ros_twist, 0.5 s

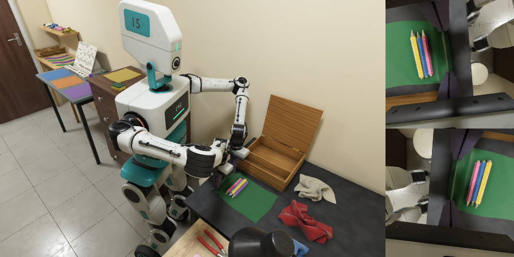R 343 2 25, -1 -1 -100, 95 -30 0, 2. L 386 137 26, 0 0 -100, -96 30 0, 2. Base. Camera 543 -703 883, -35 74 -58, 91 42 0

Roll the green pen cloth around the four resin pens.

right_twist: {linear: {x: 0.039, y: -0.012, z: 0.046}, angular: {x: 0.00, y: 0.00, z: 0.00}}
right_gripper: {position: 0.002}
left_twist: {linear: {x: 0.039, y: -0.013, z: 0.047}, angular: {x: 0.00, y: 0.00, z: -0.01}}
left_gripper: {position: 0.003}
cmd_vel: {linear: {x: 0.000, y: 0.000}, angular: {z: 0.000}}
